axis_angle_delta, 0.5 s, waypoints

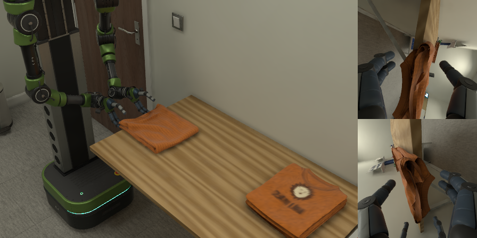R 334 81 794, 94 6 -35, -35 -3 -94, 89, tips 0 -54 146, 12 53 147, -12 51 147. L 337 267 792, 91 25 -34, 33 9 94, 91, tips 0 55 146, 12 -53 147, -12 -53 148. Base. Camera 1899 -969 2109, -60 56 -58, 68 73 0

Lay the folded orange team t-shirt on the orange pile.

right position: -0.4 -0.1 0.3; rotation: -0.73 -0.67 -0.12 0.1; gripper: 9.5; thumb: 0.0 -0.2 -0.1; index: 0.0 0.2 -0.1; middle: 0.0 0.4 0.0
left position: -0.4 0.1 0.2; gripper: 9.5; thumb: 0.0 0.1 0.0; index: 0.0 -0.2 0.0; middle: 0.0 -0.3 -0.1
base: 0.0 0.0 0.0
